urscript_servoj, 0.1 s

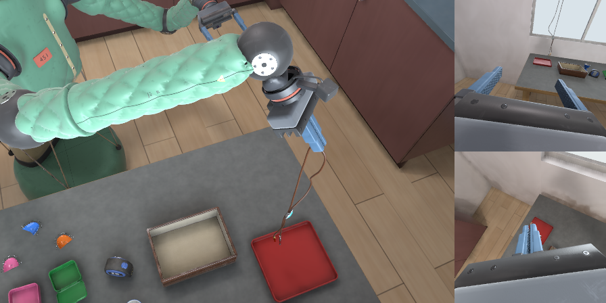R joints 125 28 -100 47 91 -81 -154, 1049 -366 564, 62 -9 -78, -15 -99 -1, 3. L joints 31 39 -8 131 -118 54 -2, 720 208 236, 73 -68 -7, -68 -72 -12, 110. Torso joints 453. Camera 977 -817 1164, -11 53 -84, 95 30 7
servoj([2.1883, 0.4928, -1.7478, 0.8118, 1.5904, -1.4062, -2.6936]) # right
rq_move(248) # right
servoj([0.5487, 0.6830, -0.1369, 2.2830, -2.0609, 0.9472, -0.0306]) # left
rq_move(0) # left
set_torso([0.453])

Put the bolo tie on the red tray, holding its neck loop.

servoj([2.1709, 0.4589, -1.7371, 0.7316, 1.5874, -1.3977, -2.7494]) # right
rq_move(243) # right
